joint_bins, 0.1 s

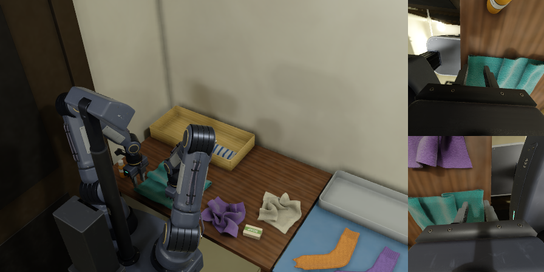R joints -37 36 6 124 -31 38 -20, 289 -2 53, 0 0 -100, -100 1 0, 36. L joints 9 13 7 137 -39 36 -58, 292 231 52, 0 0 -100, 100 0 0, 36. Torso joints 493. Base. Camera -607 -828 1376, 62 47 -63, 57 -82 -5

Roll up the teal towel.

121 130 122 133 120 119 138 84 126 129 123 134 114 117 139 84 128 128 128 128
